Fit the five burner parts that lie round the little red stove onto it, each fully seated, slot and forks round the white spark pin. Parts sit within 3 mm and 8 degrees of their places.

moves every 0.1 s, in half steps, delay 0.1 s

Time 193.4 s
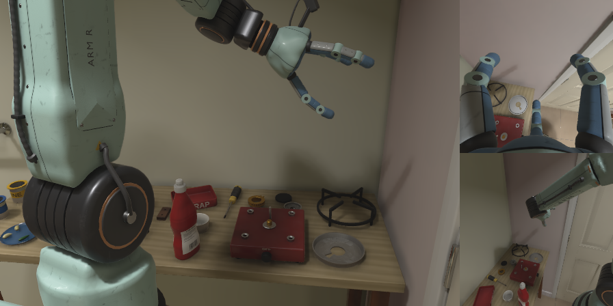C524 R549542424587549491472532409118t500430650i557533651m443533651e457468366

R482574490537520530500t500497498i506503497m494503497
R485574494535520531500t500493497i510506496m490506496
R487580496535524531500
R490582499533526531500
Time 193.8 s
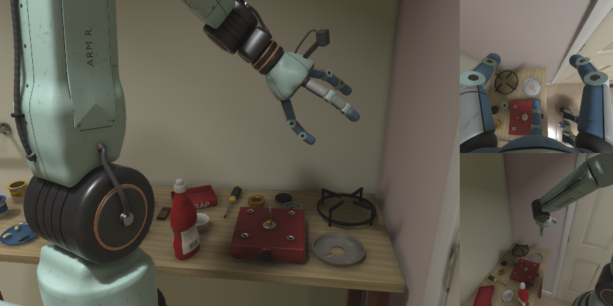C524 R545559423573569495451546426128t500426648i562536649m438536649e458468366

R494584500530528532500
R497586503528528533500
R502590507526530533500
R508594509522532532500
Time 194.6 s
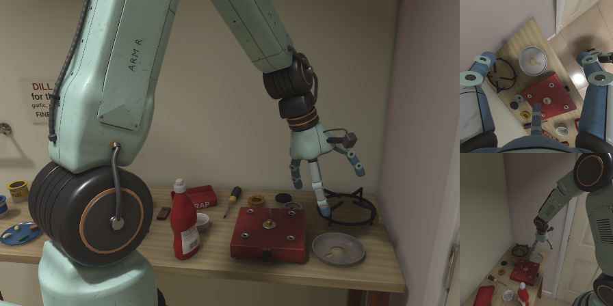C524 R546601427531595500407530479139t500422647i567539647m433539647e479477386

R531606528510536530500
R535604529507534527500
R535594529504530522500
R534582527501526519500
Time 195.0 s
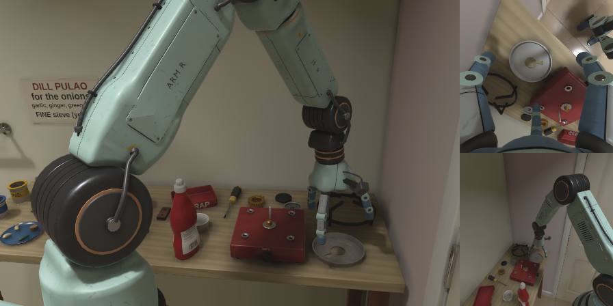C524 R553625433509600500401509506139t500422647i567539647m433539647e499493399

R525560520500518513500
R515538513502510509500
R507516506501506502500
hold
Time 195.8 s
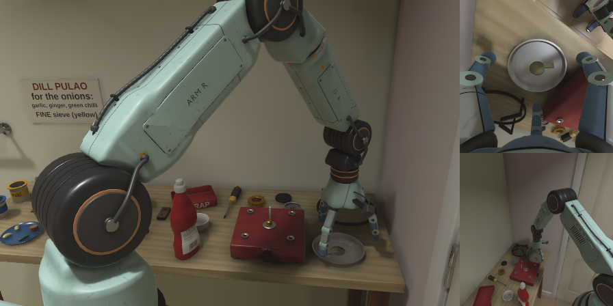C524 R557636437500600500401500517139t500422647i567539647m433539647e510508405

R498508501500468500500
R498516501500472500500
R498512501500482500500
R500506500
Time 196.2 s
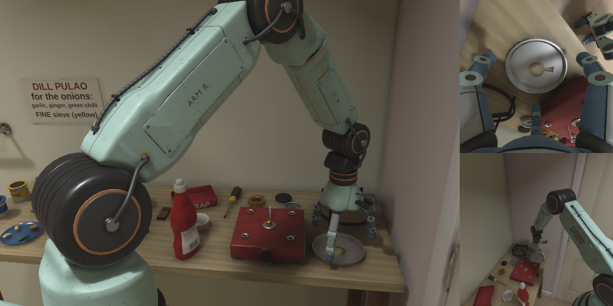C524 R557638437500600500400500495139t500422647i567539647m433539647e511509405

hold
R500500500
R500500500
R500506500500502500500
R500516500
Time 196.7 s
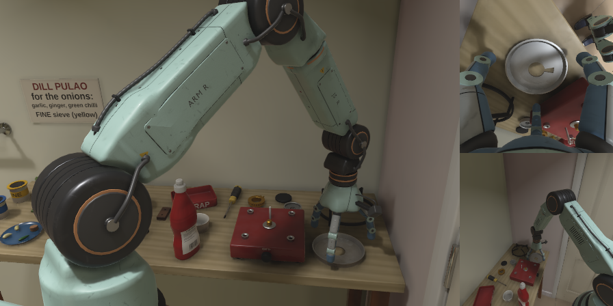C524 R557639437500600500400500494139t500422647i567539647m433539647e511509405

R500524500
R500528500
R498522499
R500512500
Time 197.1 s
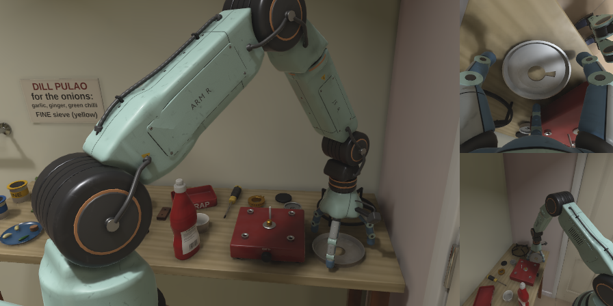C524 R557643437500600500400500494139t500422647i567539647m433539647e513512407

R500506500
hold
hold
hold
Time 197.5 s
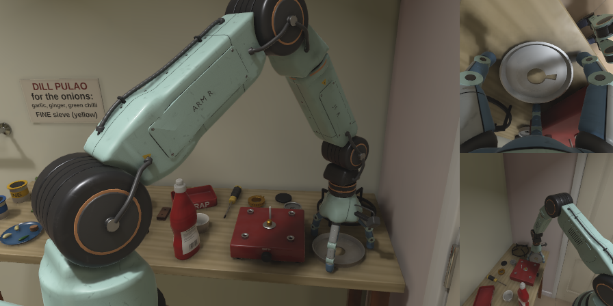C524 R557645437500600500400500494139t500422647i567539647m433539647e513513407

Rt500513500i491494499m509494499
hold
Rt500511500i491495500m509495500
Rt500506500i496498500m504498500
Rt500493500i499499500m501499500
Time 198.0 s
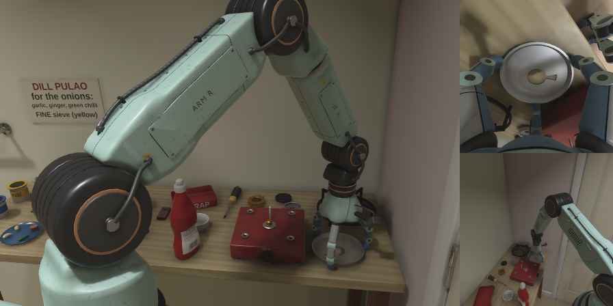C524 R557645437500600500400500494117t500434647i558534647m442533647e513513407

Rt500498501i492495501m508495501
Rt500505502i485490501m515491501
Rt500512502i480489501m520489501
hold
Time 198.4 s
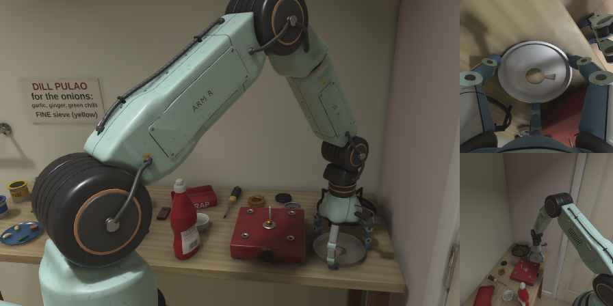C524 R557645437501600500400501494115t500431647i556531647m445531647e513513407

hold
R500496500t500512501
R500492500
R500480500
R500458500
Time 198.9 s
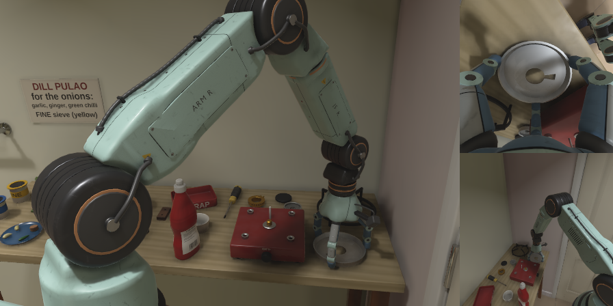C524 R557644437500600500400500494114t500432647i555531647m445531647e513513407

R500432500500502500500
R500408500
R491402503499518502500
R474412509499544502500
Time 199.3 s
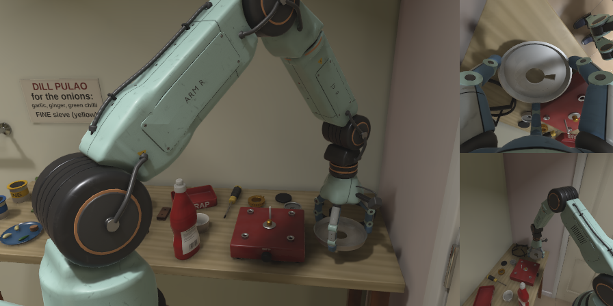C524 R557630437501600500400501495114t500432647i555531647m445531647e508504403

R461440513500566500500
R454472515500580500500
R451494517500588500500
R449502518499590502500
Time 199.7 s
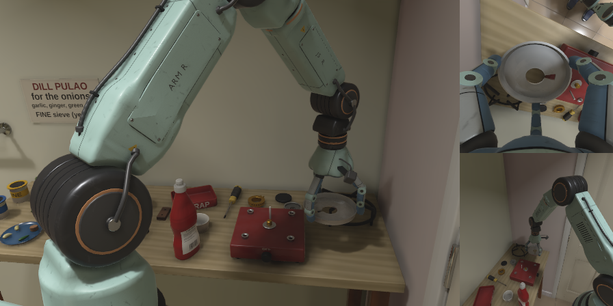C524 R549617440501600500408500540114t500432647i555531647m445531647e499494400

R449504518499588502500
R449504518500590500500
R449504518500592500500
R451502517500588500500
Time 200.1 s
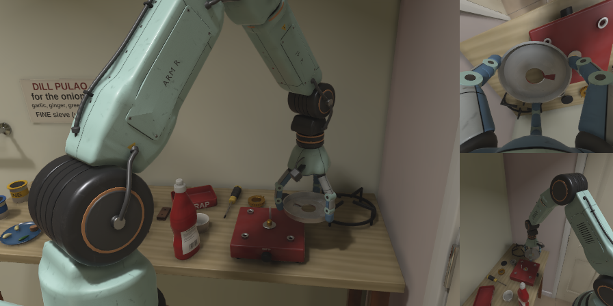C524 R538618443500600500455500589114t500432647i555531647m445531647e494492402

R451504517500588500500
R451504517499588502500
R451506517499586502500
R451508517500580500500
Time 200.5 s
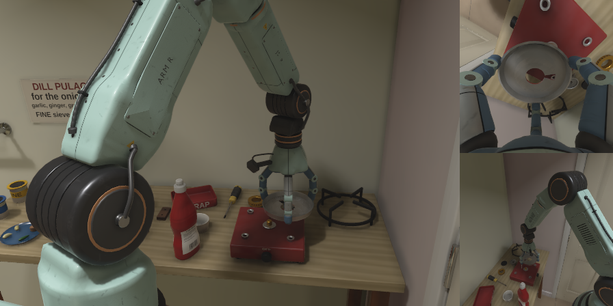C524 R527619447500600500520500598114t500432647i555531647m445531647e489491404

R459514513500562500500m517490500
R472520508500536500500
R486518504500514500500
R493508502
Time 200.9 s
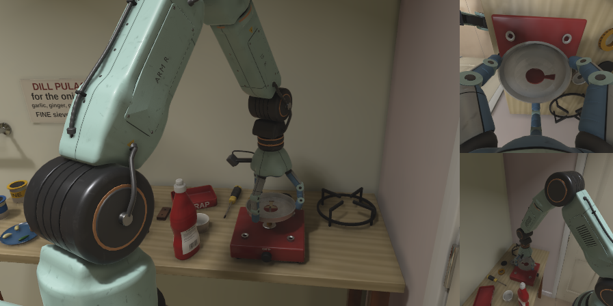C524 R518622450500600500561500579114t500432647i555531647m445531647e486491407

hold
hold
hold
R503506503
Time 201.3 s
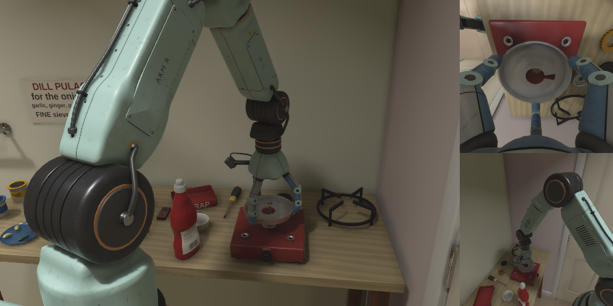C524 R517623450500600500562500578114t500432647i555531647m445531647e486492407

R505514506501498502500
R503526505
R501534502
R500532500
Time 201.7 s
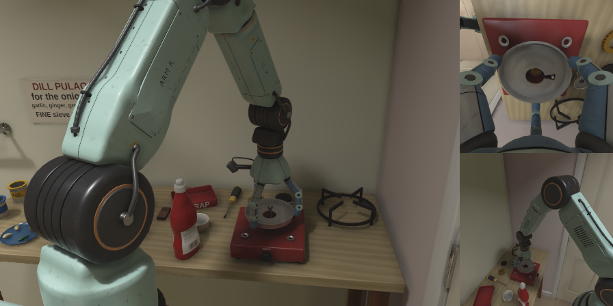C524 R518627451499600500562500579114t500432647i555531647m445530647e487494409

R500524500
R500518500
R500514500
R500510500
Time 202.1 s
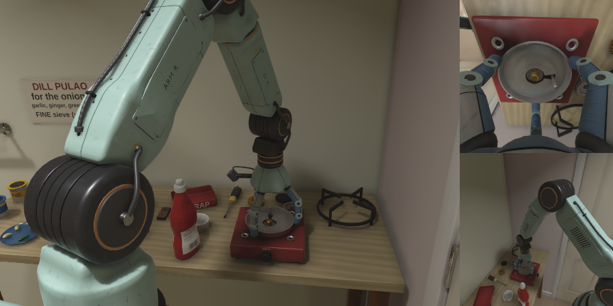C524 R518633451499600500562500579114t500432647i555531647m445530647e489498412

R500506500
Ri483490500m516489500
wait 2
Rt500506501i492495501m509495501
Rt500501500i501500500m500501500
Rt500498500i502501500m498502500
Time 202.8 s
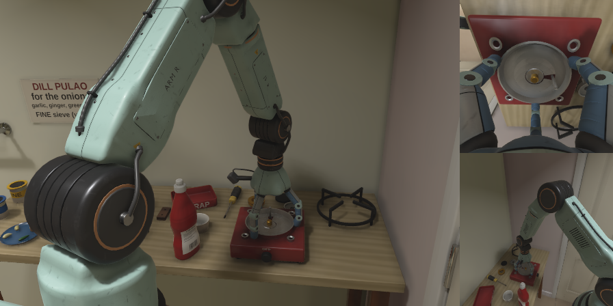C524 R518634451499600500562500579116t500430647i556531647m444531647e490498413

Rt500496500i504502500m497502500
Rt500493500i508505500m493505500
Rt500496500i507505500m493505500
Rt500499500
hold
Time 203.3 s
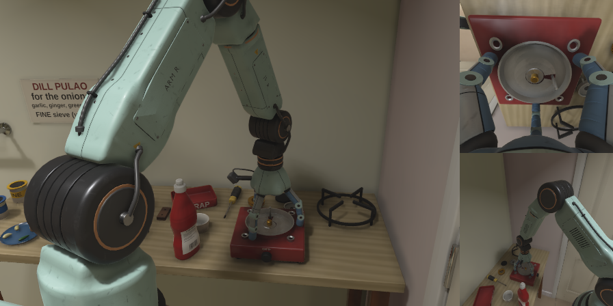C524 R518634451499600500562500579132t500424647i563536647m437536647e490498413

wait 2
R500494500t500501500
R500480500
R500468500
R500466500
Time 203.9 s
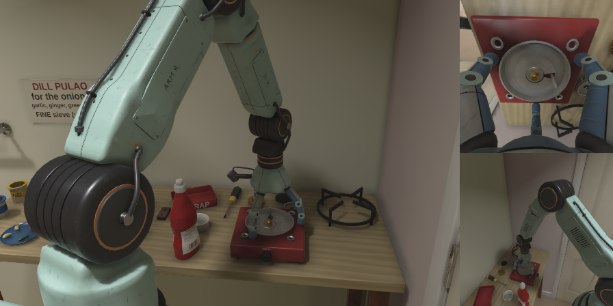C524 R518632451499600500562500579132t500426647i564537647m436536647e489497412

R498474499
R500488500
hold
hold
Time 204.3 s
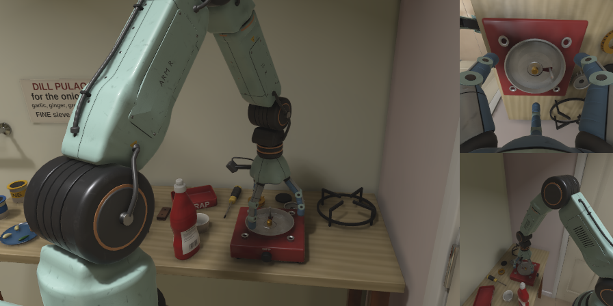C524 R518626451499600501562500579132t500426647i564537647m436536647e487494409

hold
R503490505500494500500t500511500i490495500m509495500
R509484513500486500500
R523490536499464502500t500510499i491495499m509495499
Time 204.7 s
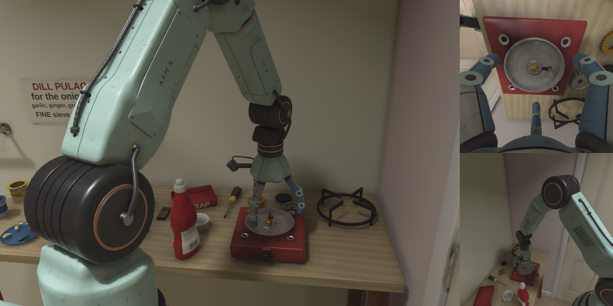C524 R518625452499600500559500581122t500432647i560534647m440534647e487494409

R537502559499440504500t500506499i491495499m509495499
R548508577501422502500i490494500m510495500
R552508584503414503500t500504500i489494500m511494500
R552508584503412503500t500506500i489494500m511494500
